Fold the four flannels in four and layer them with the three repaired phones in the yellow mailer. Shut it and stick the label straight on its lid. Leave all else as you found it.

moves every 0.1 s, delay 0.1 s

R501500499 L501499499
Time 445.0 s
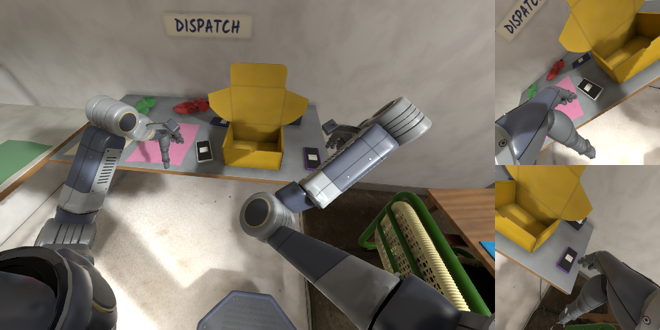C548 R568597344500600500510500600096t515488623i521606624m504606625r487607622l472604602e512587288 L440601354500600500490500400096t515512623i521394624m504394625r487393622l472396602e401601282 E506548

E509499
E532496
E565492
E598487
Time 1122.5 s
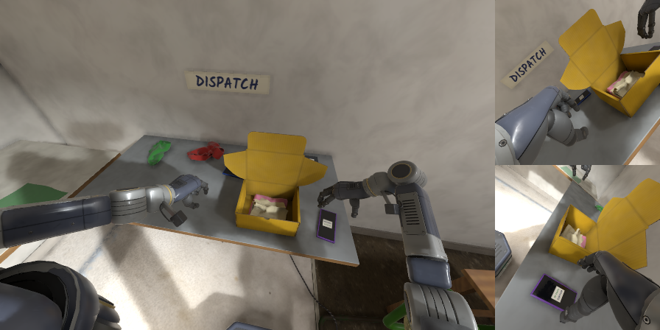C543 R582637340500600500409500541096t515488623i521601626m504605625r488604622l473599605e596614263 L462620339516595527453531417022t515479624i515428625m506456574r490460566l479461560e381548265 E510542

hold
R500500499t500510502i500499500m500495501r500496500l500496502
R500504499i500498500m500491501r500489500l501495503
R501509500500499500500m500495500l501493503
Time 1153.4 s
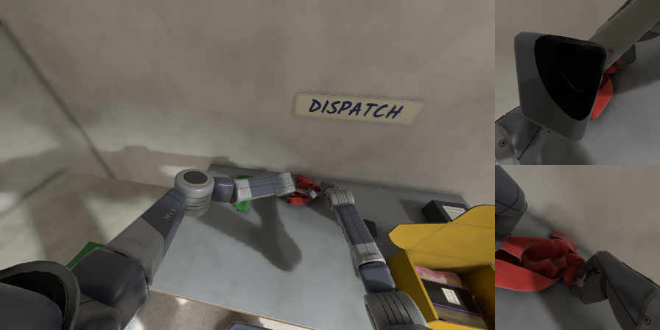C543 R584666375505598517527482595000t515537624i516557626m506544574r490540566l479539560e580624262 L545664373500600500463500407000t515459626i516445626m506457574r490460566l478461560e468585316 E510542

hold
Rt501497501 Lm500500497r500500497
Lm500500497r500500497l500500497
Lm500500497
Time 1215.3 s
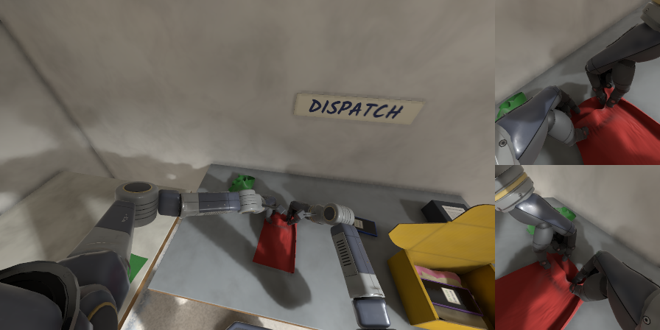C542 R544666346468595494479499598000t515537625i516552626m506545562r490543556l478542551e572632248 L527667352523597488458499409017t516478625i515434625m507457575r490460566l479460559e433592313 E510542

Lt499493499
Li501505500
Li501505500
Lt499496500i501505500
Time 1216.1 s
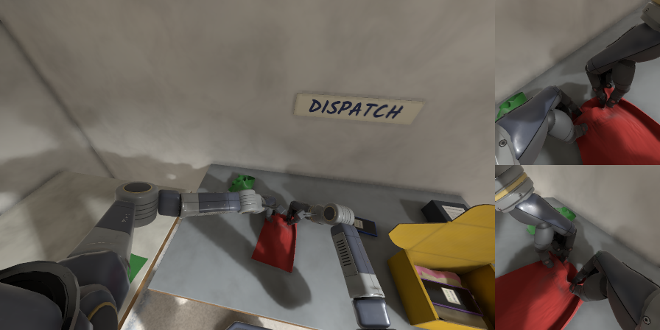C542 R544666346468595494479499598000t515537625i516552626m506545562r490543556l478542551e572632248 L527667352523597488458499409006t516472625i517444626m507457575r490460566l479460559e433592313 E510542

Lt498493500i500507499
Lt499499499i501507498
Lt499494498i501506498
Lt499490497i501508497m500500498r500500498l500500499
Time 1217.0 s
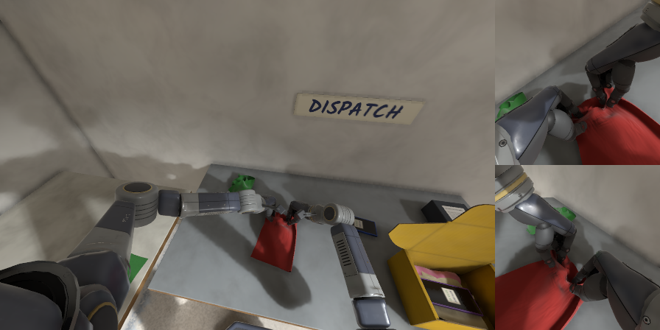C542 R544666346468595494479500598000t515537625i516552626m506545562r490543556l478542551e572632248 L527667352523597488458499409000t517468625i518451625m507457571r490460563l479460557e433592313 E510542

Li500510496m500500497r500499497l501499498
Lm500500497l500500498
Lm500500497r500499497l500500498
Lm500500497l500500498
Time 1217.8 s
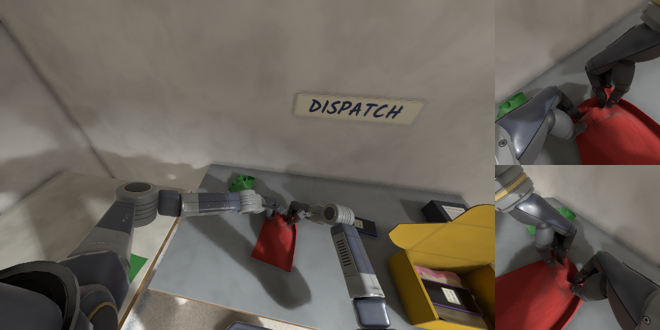C542 R544666346468595494479500598000t515537625i516552626m506545562r490543556l478542551e572632248 L527666351523597488458499409000t517468625i517451625m507456564r490458557l478459552e432592313 E510542

R500490497 L500490497m500499499
R500488496501500500500 L499488496502500499500
R501488495502500500500 L498487495503500499500
R500488495502500499500 L498488494e495495500
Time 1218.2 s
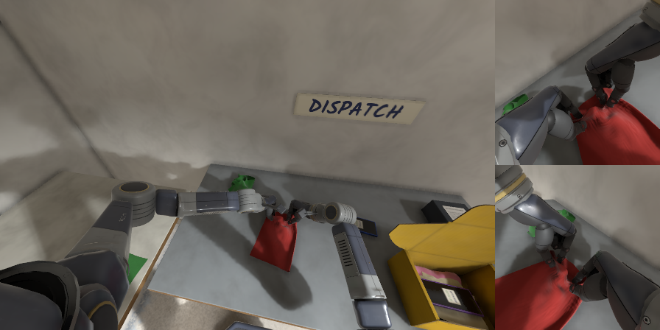C543 R544663345468595494479499598000t515537625i516552626m506545562r490543556l478542551e572632247 L527663350523597490458500409000t516467625i517451625m507455563r490458556l478458551e431591312 E510542

R500489494502500499500 L498488494502500500500e496495501
R500490494502499500500 L498489494503500500500e495498499
R500491494502499500500 L498491494e496499499
R500493495 L499494496501500499500e497499499
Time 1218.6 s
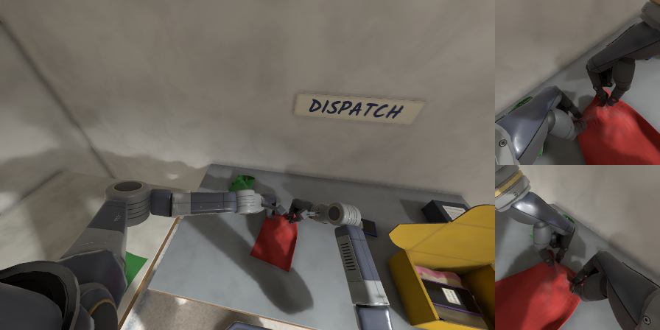C543 R544658343469595497479496598000t515537625i516552626m506545562r490543556l478542551e571633245 L526658348524597493458504409000t516467625i517451625m507455563r490458556l478458551e428590311 E510542

R500497497 L499497498
hold
hold
hold
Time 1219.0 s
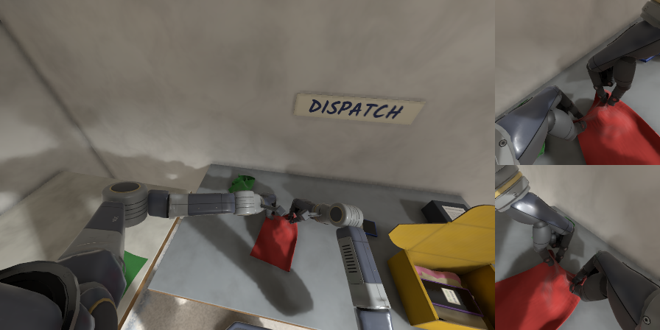C543 R544657342469595498478495598000t515537625i516552626m506545562r490543556l478542551e571633244 L526657347525597494458505409000t516467625i517451625m507455563r490458556l478458551e427590311 E510542

hold
R500495497501500499500 L499495497501500501500
R500490495502501499500 L498490494502501501500
R499485493504501499500 L497485492504501500500
R497480491505500498500 L497481490505501500500
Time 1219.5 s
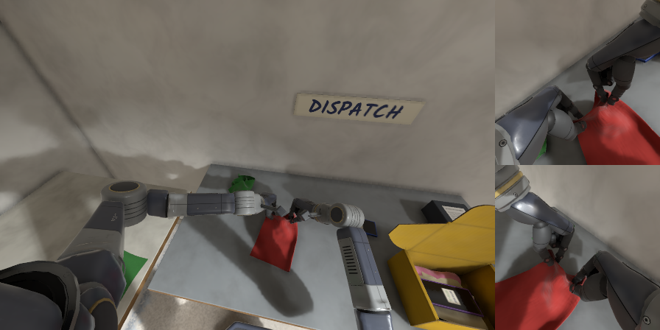C543 R544655341469595499479494598000t515537625i516552626m506545562r490543556l478542551e570634243 L526655346524597495458506410000t517467625i517451625m507455563r490458556l478458551e426589311 E510542

R496477489505500498500 L496477487505501501500
R496475488505500498500 L495475486505501501500e492490501
R495474487505500497500 L494474486506501501500e492489501
R495474486505500497500 L494475485506502501500e492490500
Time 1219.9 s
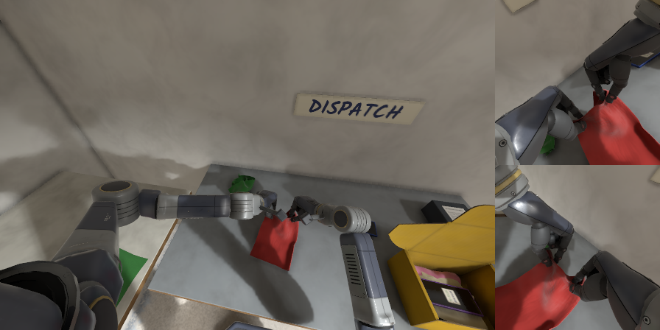C543 R543645338472596507479487597000t515537625i516552626m506545562r490543556l478542551e568635240 L525645342523597503456513411000t517467625i517451625m507455563r490458556l478458551e423587310 E510542

R494474486505499497500 L494474485506502501500
R494474486505499497500 L493474484506502501500
R493475486505499497500 L492475484505502500500
R492475486505499497500 L492475484505501500500e492488500
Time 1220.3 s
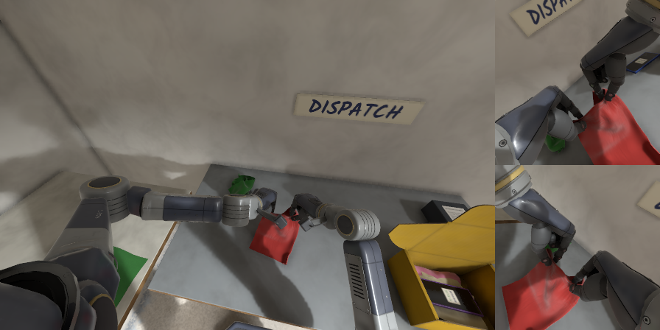C543 R540632332477596515478479595000t515537625i516552626m506545562r490543556l478542551e566635238 L521633335522597512453521414000t517467625i517451625m507455563r490458556l478458551e418583310 E510542

R492475485505499497500 L491475484506501501500e494489500
R492475484505499497500 L491476484506502501500e494490499
R491476484505499497500 L491476484505502501500e493487500
R491476485505499497500 L490476484505502501500
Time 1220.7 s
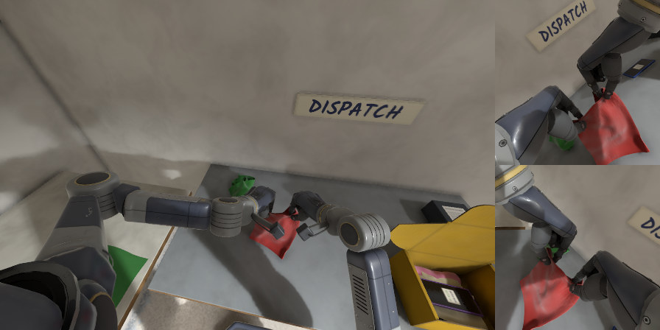C542 R537623326480596522476474593000t515537625i516552626m506545562r490543556l478542551e565635237 L518623330522596519452528417000t517467625i517451625m507455563r490458556l478458551e416580310 E510542

R491476485504499497500 L490477483504502502500
R491477484504499497500 L490477483504502502500
R491477484504500497500 L490477483504502501500
R490477484504500498500 L489478484504502501500e494485498
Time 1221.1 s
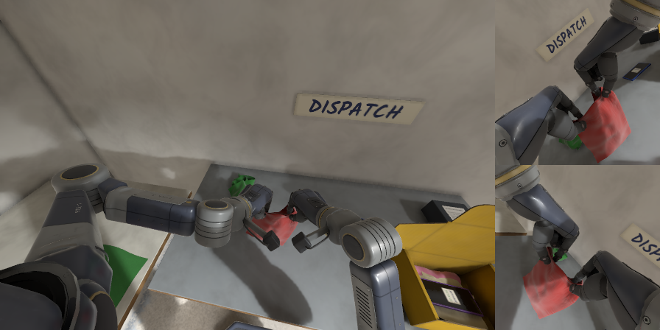C542 R533612320484595528473468591000t515537625i516552626m506545562r490543556l478542551e567635240 L514612323521595525449532420000t517467624i517450625m507455563r490458556l478458551e413574310 E510542

R490479485503499498500 L490480485504501502500
R492483487503499498500 L491483486504501501500
R494487490502500498500 L493487489502501501500
R496491493501500498500 L495491492501501501500
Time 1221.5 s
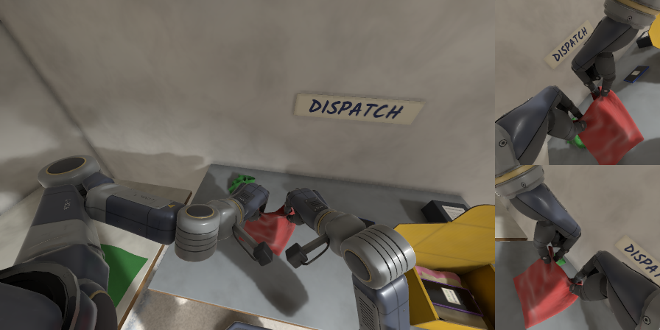C542 R529603314487593534471464589000t515537625i516553626m506545562r490543556l478542551e569633247 L510604317520593530447537424000t517467624i517450625m507455563r490458556l478458551e412569309 E510542

R498495496 L497495496
L499498498
R501499499500500500500
hold
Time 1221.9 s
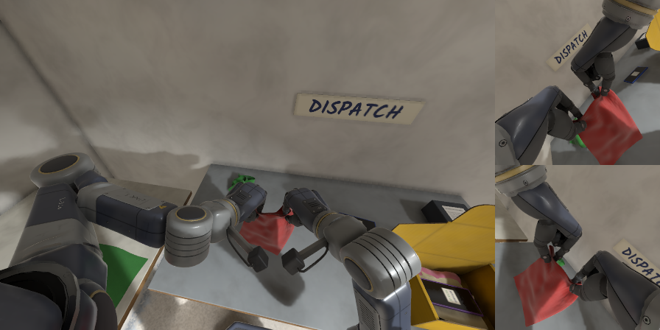C542 R527601312488593535471464588000t515538625i516553626m506545562r490543556l478542551e570632251 L509601315520593531446537425000t517466624i517450625m507455563r490458556l478458551e411567309 E510542

hold
hold
hold
hold
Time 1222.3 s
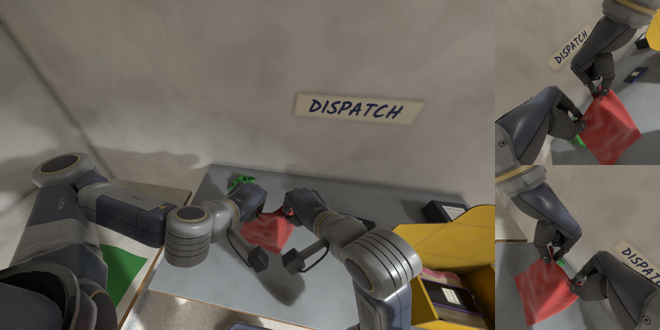C542 R527601312488593535471463588000t515538625i516553626m506545562r490543556l478542551e570632251 L509601315520593531446537425000t517466624i517450625m507455563r490458556l478458551e411567309 E510542

hold
hold
hold
hold
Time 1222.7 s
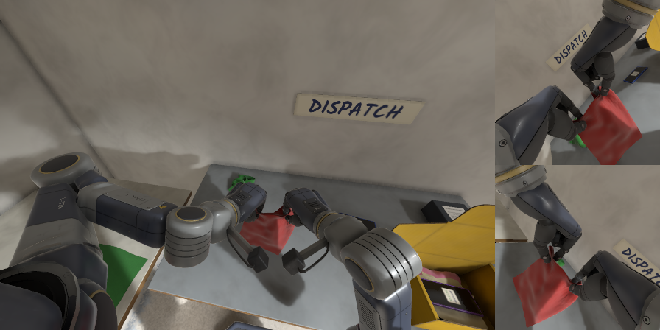C542 R527601312488593535471463588000t515538625i516553626m506545562r490543556l478542551e570632251 L509601315520593531446537425000t517466624i517450625m507455563r490458556l478458551e411567309 E510542

hold
hold
hold
hold
R501501503 L501502503
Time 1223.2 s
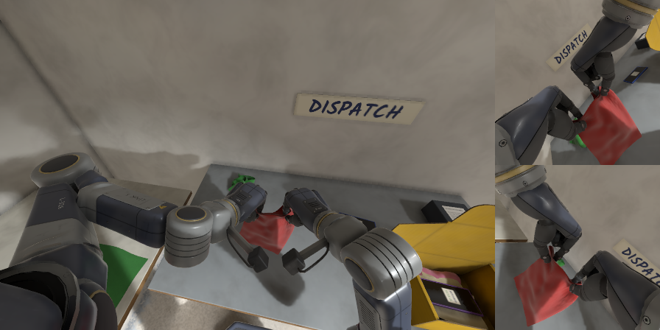C542 R527601312488593535471463588000t515538625i516553626m506545562r490543556l478542551e570632251 L509601315520593531446537425000t517466624i517450625m507455563r490458556l478458551e411567309 E510542

R502502507 L502504507
R503504511499500500500 L503507511499500500500
R504505514498500501500 L504509514498500500500e494501497
R505506517498500501500 L504511517498500500500
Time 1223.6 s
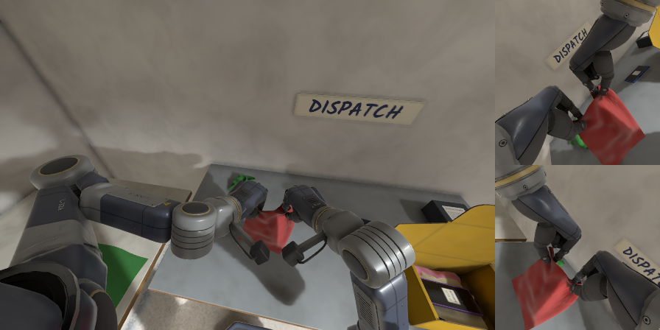C542 R528602316488593534471464589000t515538625i516553626m506545562r490543556l478542551e570632251 L509603319520593530446536424000t517466624i517450625m507455563r490458556l478458551e411568309 E510542

R505507519498499501500 L505513519497501500500
R505508521498499501500e508496505 L506515521497501500500
R506510523497500501500e508496506 L507516524497500500500
R507512525497500501500 L507518525497500500500
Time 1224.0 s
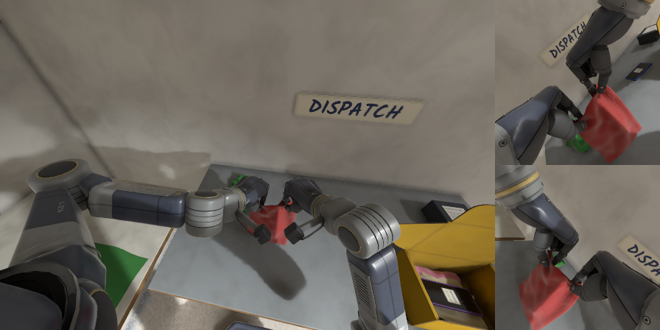C542 R530605324486594530471467590000t515538625i516553626m506545562r490543556l478542551e572631253 L512609327520594527445533423000t517467624i517450625m507455563r490458556l478458551e409570307 E510542

R506512526497500501500 L507519525496500500500
R507513528496500501500 L508519527496500500500e504504503
R508515529496500501500 L508519529496500500500e508500505
R508516525496500501500 L508520525496500500500
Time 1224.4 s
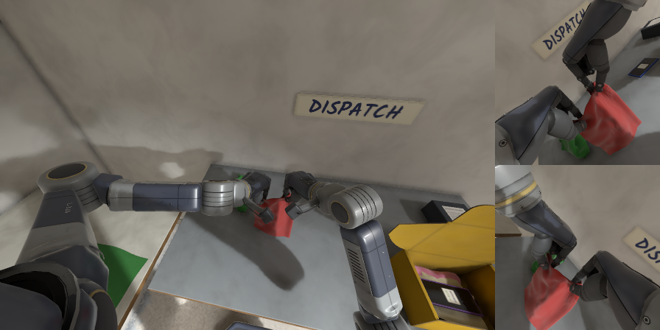C543 R533613337485596524471473592000t515538625i516553626m506545562r490543556l478542551e574629257 L515618340519596520445528421000t517467624i517450625m507455563r490458556l478458551e412572309 E510542

R507518519496500501500 L506521519495500501500
R504522508495500501500 L503524508495500501500
R501526496495500501500 L500526499495500501500
R498526487495500501500 L498526491495500501500e501510499
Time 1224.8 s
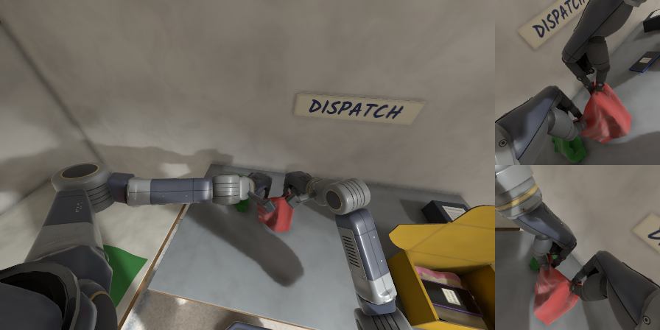C543 R534621341484597517471479593000t515538625i516553626m506545562r490543556l478542551e574628257 L516627345518597514445522420000t517467624i517450625m507455563r490458556l478458551e414574309 E510542

R497524482495500501500 L497525486495500501500
R497522479496500501500 L497522483495500500500
R497521478496500501500 L497520482496500500500
R496520477496500500500 L496520480496500501500
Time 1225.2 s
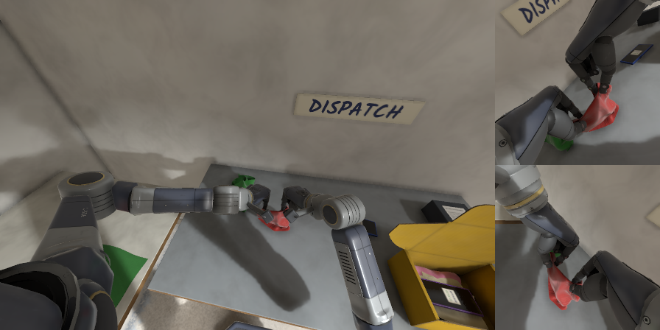C543 R533631334482598511472485595000t515538625i516553626m506545562r490543556l478542551e570633248 L515637339517598507445515418000t517467624i517450625m507455563r490458556l478458551e414579308 E510542

R496520476496500500500 L496519480496500501500
R496520476497500501500 L496518481497500501500e498510495
R497520477497500501500 L497517481497500501500e498510495
R497520477496500500500 L497517480496500501500e499510495
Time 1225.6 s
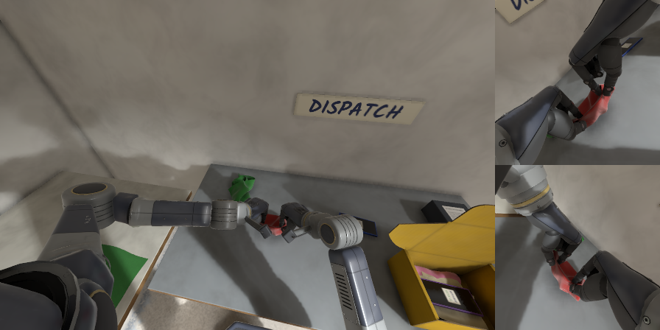C542 R531642322481598505472490595000t515538625i516553626m506545562r490543556l478542551e561636232 L514646329516599501444510417000t517467625i517450625m507455563r490458556l478458551e413586305 E510542

R496520477496500500500 L496517480496500501500e498510494
R496520477496500501500 L496516480497500501500e498511493
R497520477496500501500 L496515480497500501500e498511493
R497519477496500500500 L496515479496500501500e498510494
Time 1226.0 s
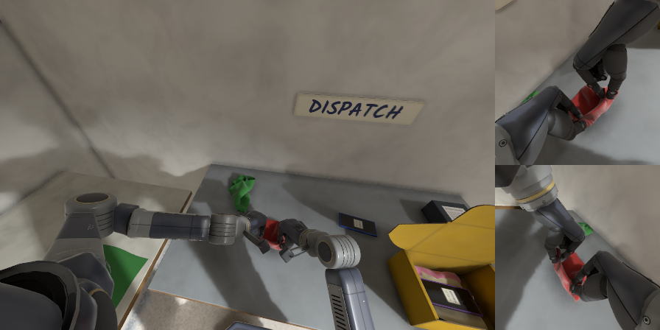C542 R530650314480598500472495596000t515537625i516553626m506545562r490543556l478542551e555636222 L512653322515599496444505417000t517467625i517450625m507455563r490458556l478458551e412590303 E510542

R496518477497500500500 L497514480496500500500e498509494
R496517478497500501500 L497513482497500500500
R497515480497500501500 L497511482497500501500
R498513483497499500500 L497509484497500501500
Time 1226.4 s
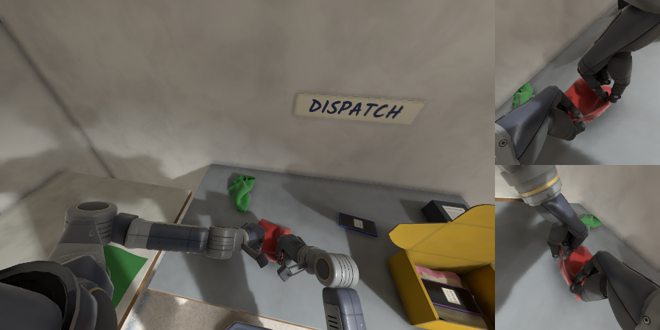C542 R528658303479598494472500596000t515537625i516553626m506545562r490543556l478542551e545633209 L511660312514598490445500417000t517467625i517451625m507455563r490458556l478458551e411595299 E510542

R498511485497499500500 L497508486
R498509488498500500500 L498506489498500501500
R499506491 L499504492
R500503495499500500500 L499502496
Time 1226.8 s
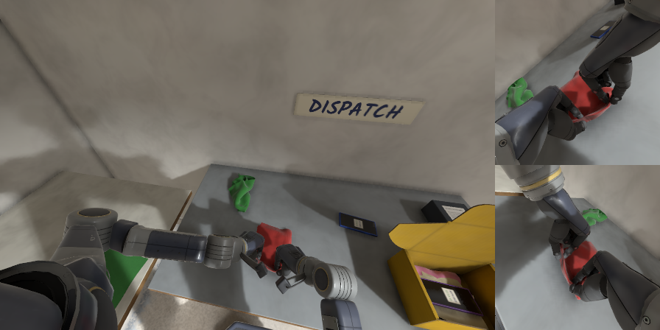C542 R527662298480598491472503596000t515537625i516553626m506545562r490543556l478542551e542630203 L510662307514598487445497417000t517467625i517451625m507455563r490458556l478458551e411598297 E510542

hold
hold
R501495502501500500500 L500496502
R502489505502500500500 L501492505502500500500
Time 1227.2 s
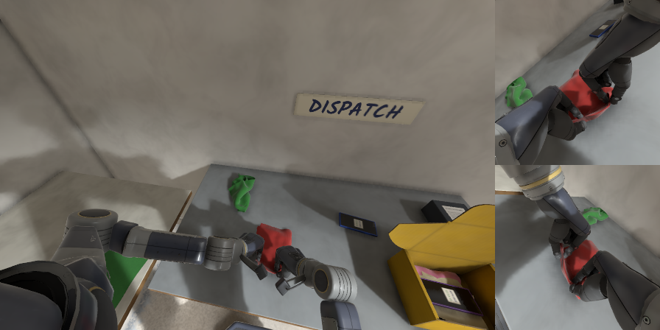C542 R527663298479597491472503596000t515537625i516553626m506545562r490543556l478542551e542630204 L510663307513598487445497417000t517467625i517451625m507455563r490458556l478458551e411598297 E510542

R503483508502500500500 L501487508503501499500
R503479512503500499500 L502484510503501499500
R503476515504500499500 L502481512504500499500e501487508
R504473517504500500500 L503479513504500499500e501487508
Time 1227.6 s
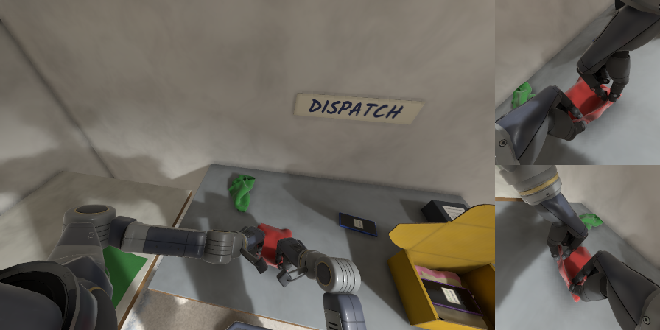C542 R528654304481598496472499596000t515537625i516553626m506545562r490543556l478542551e547633210 L511656312515599492444501417000t517467625i517451625m507455563r490458556l478458551e410594300 E510542

R504472517504500500500 L503477514504500499500e501488507
R504473517505500499500 L503477514504500499500
R504473518505500499500 L503477514505500500500
R503473518504500499500 L503477514505500500500
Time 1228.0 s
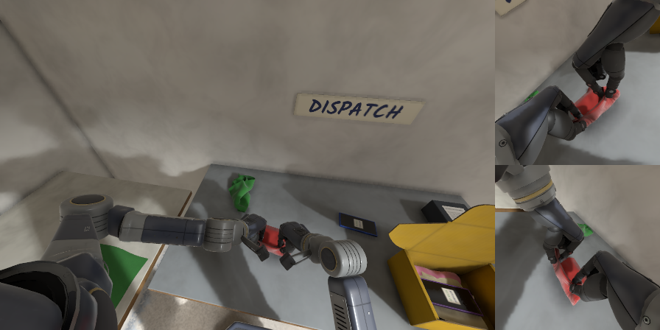C542 R529643311481598501472493596000t515538625i516553626m506545562r490543556l478542551e553636219 L512647318516599497444506417000t517467625i517450625m507455563r490458556l478458551e410590302 E510542

R504473519504500500500 L503477515505500499500
R504474519505500500500 L503478516504500499500e501487506
R504474519505500499500 L503478516504500499500e501485507
R504475520505500499500 L503478516505500499500e502484507
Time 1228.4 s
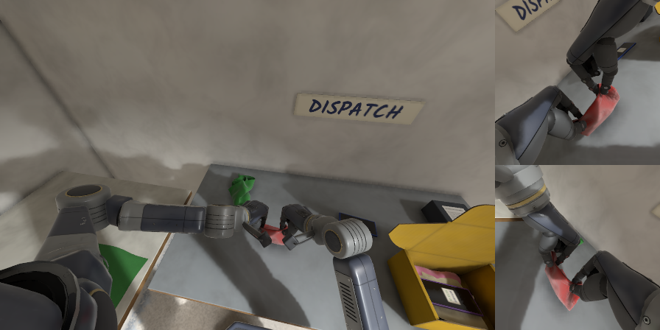C542 R531630321483598509472487595000t515538625i516553626m506545562r490543556l478542551e565635237 L513636326517598505444513418000t517467625i517450625m507455563r490458556l478458551e411583305 E510542

R504476521504500500500 L503478518505500499500
R505477521504500500500 L503479519504500499500
R505477522504500499500e518488531 L504480519503500499500
R505478523504500499500 L504480520503500500500
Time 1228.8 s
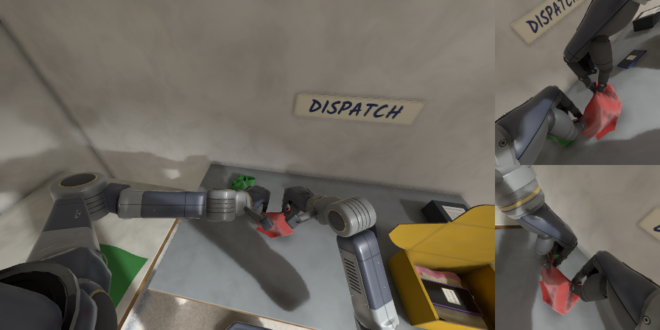C543 R532622330483598514472482594000t515538625i516553626m506545562r490543556l478542551e570633248 L515628334518598510444518419000t517467625i517450625m507455563r490458556l478458551e411579307 E510542

R505480522503500500500 L504481520504500500500
R504483519503500500500 L503484518
R503487514503500500500 L502488514502500499500
R503491510 L501491509502500499500
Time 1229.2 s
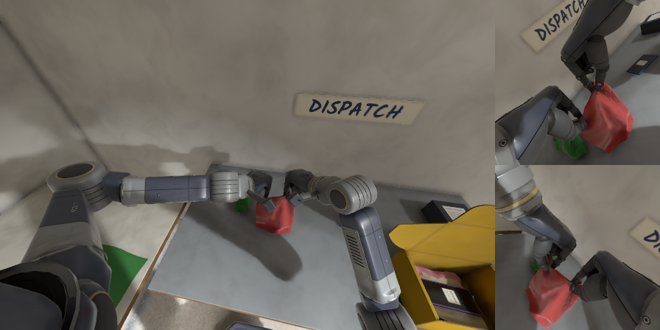C543 R534613340484597518472478593000t515538625i516553626m506545562r490543556l478542551e576626261 L516620343518597514445522420000t517467624i517450625m507455563r490458556l478458551e413573309 E510542

R502495505 L500495504
R501498500501500500500 L500498501501500500500e501496501
hold
hold
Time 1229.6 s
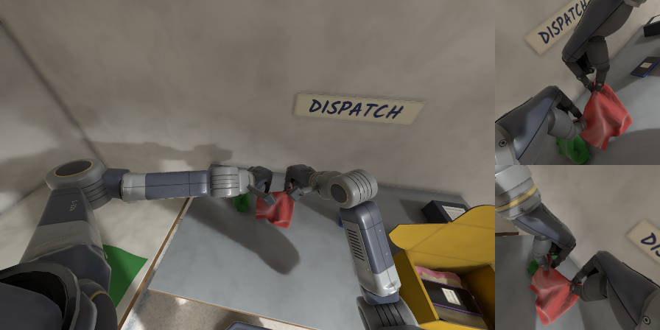C543 R534612342484597519472477593000t515538625i516553626m506545562r490543556l478542551e577626262 L517619345519597516445524420000t517467624i517450625m507455563r490458556l478458551e413572310 E510542

R500499499
hold
hold
hold
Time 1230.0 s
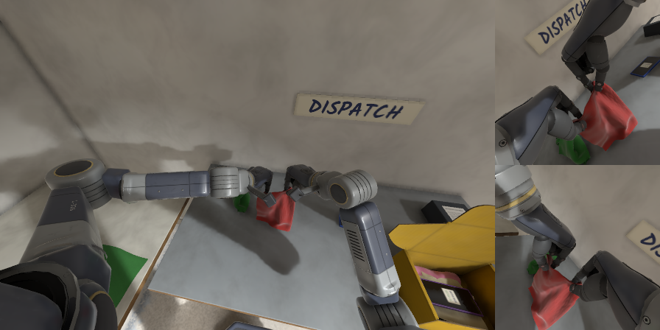C543 R534612342484597520472476593000t515538625i516553626m506545562r490543556l478542551e576626262 L517619345519597516445524420000t517467624i517450625m507455563r490458556l478458551e413572310 E510542

hold
hold
hold
hold
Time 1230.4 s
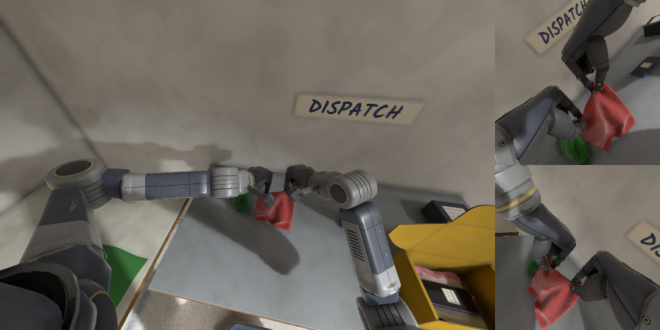C543 R534612342484597520472476593000t515538625i516553626m506545562r490543556l478542551e576626262 L517619345519597516445524420000t517467624i517450625m507455563r490458556l478458551e413572310 E510542

hold
hold
hold
R500499493 L499500493
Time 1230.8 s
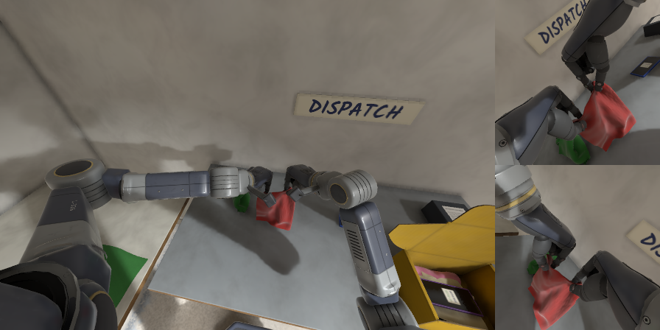C543 R534612342484597519472476593000t515538625i516553626m506545562r490543556l478542551e576626262 L517619345519597516445524420000t517467624i517450625m507455563r490458556l478458551e413572310 E510542

R500500486 L499500486
R500501480 L499501480
R500502477 L499502477
R502504479 L501505479e502506500
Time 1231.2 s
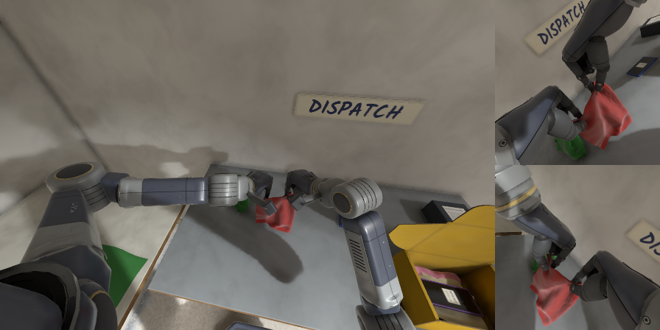C543 R534613336484597520472476593000t515538625i516553626m506545562r490543556l478542551e575628258 L516619339519597516445524420000t517467624i517450625m507455563r490458556l478458551e413573309 E510542

R503506484 L503508483e503507501
R506514491500500499500 L505514490e506511501
R508520499501500499500 L506520498502500500500e507515500
R507522505502500500500 L506522503503500500500e506517499
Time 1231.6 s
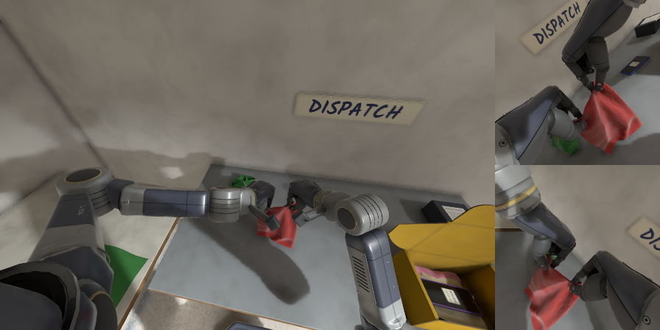C542 R536619331484597520471476593000t515538625i516553626m506545562r490543556l478542551e572632248 L518625334519597517445525420000t517467624i517450625m507455563r490458556l478458551e415579309 E510542

R507521509503500499500 L505521505503500500500e505516498
R507520513504500499500 L505518510503500499500e505513498
R507518518504500499500 L505516514504500499500
R506517520504500499500 L505516516504500500500
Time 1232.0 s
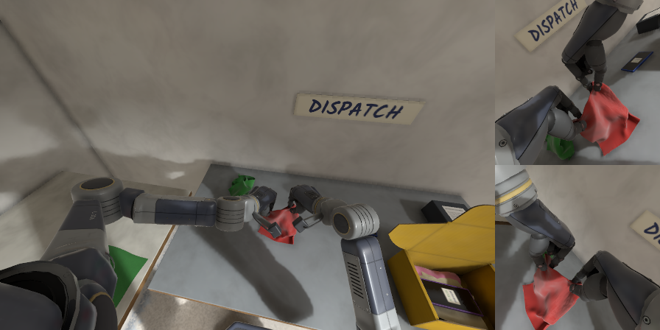C542 R539627336485596524471472592000t515538625i516553626m506545562r490543556l478542551e569634242 L520632337520596521445528421000t517466624i517450625m507455563r490458556l478458551e417584309 E510542

R506517521504500499500 L504515516503500500500
R506517520503500500500 L504515516503500499500
R505517519503500500500 L504515515503500499500
R505517519 L503515515
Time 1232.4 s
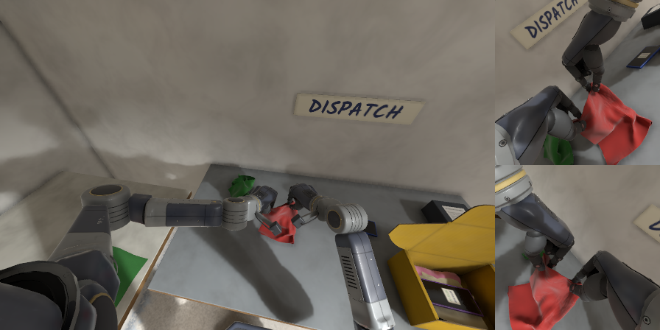C543 R541635345486595528471469590000t515538625i516553626m506545562r490543556l478542551e569634242 L522639344520595525445532423000t517466624i517450625m507455563r490458556l478458551e419589308 E510542

R505517519503500499500 L503515515502500500500e506506500
R505517519 L503515516503500499500e506506500
R504517520503501500500 L503515517503500499500e506508499
R504516520503501500500 L503514518
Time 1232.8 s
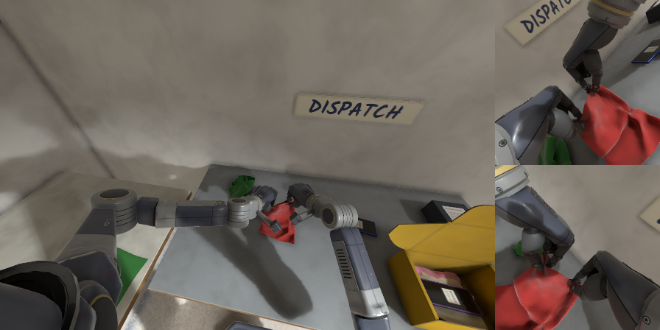C543 R543644355486594532471466589000t515538625i516553626m506545562r490543556l478542551e570633244 L524647352521594528446535424000t517466624i517450625m507455563r490458556l478458551e422593307 E510542

R505515520 L502512519502500500500
R505514521502500500500 L502512518
R504513520503500499500 L503511518502500500500
R504511518 L502509517502500499500
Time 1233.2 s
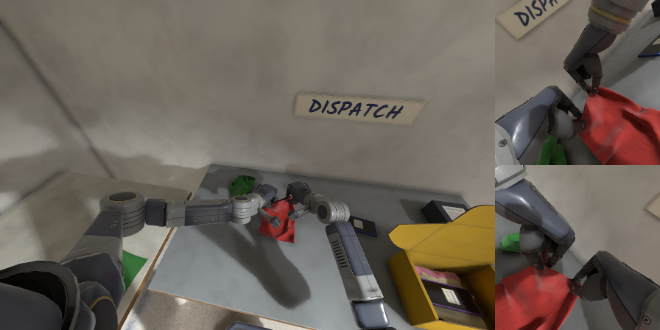C543 R544651363487593534471464588000t515538625i516553626m506545562r490543556l478542551e572632249 L526653361521593530446537424000t517466624i517450625m507455563r490458556l478458551e426596308 E510542

R504509515502500500500 L502508514502500499500
R503507512 L501506511
R502504509 L500503508
L500501504
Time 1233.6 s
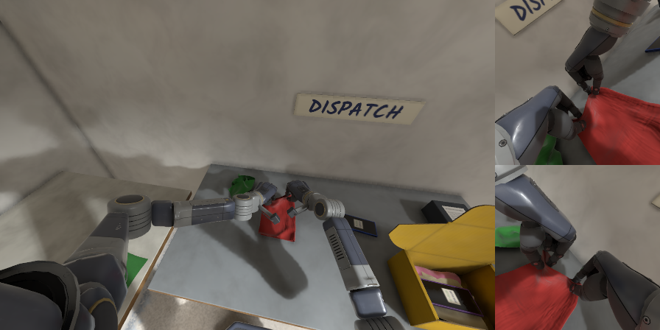C543 R545655368487593535470462588000t515538625i516553626m506545562r490543556l478542551e573631252 L526656365521592532446538425000t517466624i517450625m507455563r490458556l478458551e428598307 E510542

R501499501
hold
hold
R501497502 L499497501501500500500
R501496504501500500500 L499496503e501496503
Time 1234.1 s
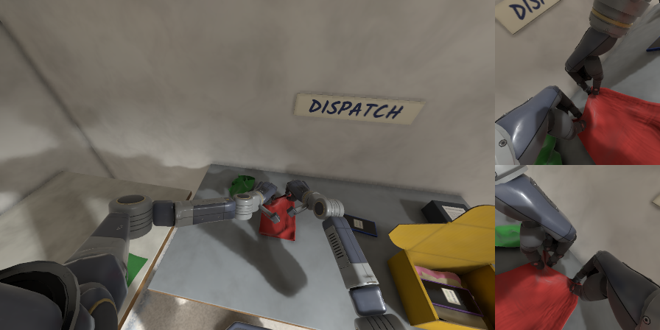C543 R545655369487593535471462588000t515538625i516553626m506545562r490543556l478542551e573630253 L527656366521592532446538425000t517466624i517450625m507455563r490458556l478458551e429598307 E510542

R502495506502500500500 L500495504501500500500e501495504
R502495507 L500494505502500500500e501496503
R502494508502500499500 L500494506502500499500
R502494508503500499500 L500495506502500499500
